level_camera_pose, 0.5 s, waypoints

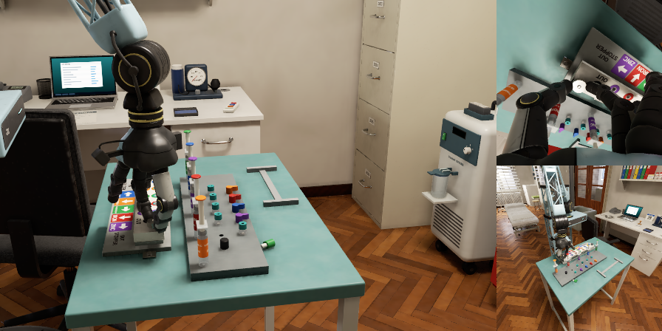R -181 406 852, 0 100 0, -60 0 80, 22, tips 0 -24 175, 30 117 163, 0 21 177, -30 117 164. Camera 466, 0 34 94, 100 1 0
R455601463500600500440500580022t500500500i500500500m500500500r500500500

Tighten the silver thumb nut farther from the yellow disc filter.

R455601463500600500502500600007t500503499i500494504m500496499r500494505
